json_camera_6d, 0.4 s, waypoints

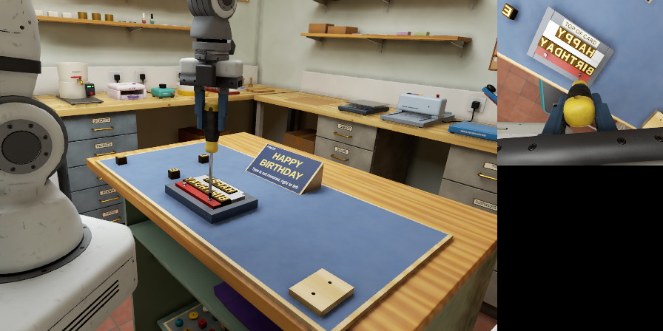R -73 -83 688, -4 94 33, 98 11 -18, 31. Base. Camera 360, 5 -94 -33
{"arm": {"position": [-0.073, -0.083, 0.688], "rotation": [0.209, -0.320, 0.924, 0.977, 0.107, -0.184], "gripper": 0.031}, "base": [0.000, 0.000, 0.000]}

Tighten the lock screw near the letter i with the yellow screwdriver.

{"arm": {"position": [-0.070, -0.081, 0.684], "rotation": [0.930, -0.089, 0.358, 0.367, 0.326, -0.872], "gripper": 0.022}, "base": [0.000, 0.000, 0.000]}
